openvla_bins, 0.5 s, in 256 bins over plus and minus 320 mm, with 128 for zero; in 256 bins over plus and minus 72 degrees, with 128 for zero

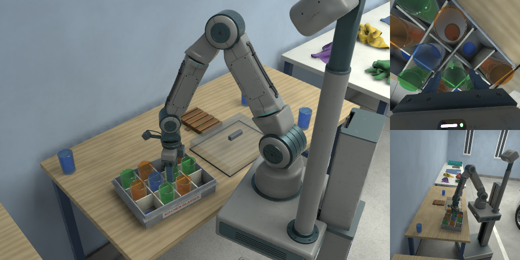R -81 146 1483, 1 81 59, 15 -59 80, 69. Base. Camera 1076, -1 -81 -59

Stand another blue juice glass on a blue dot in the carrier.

129 116 121 128 128 128 160 128 128 128
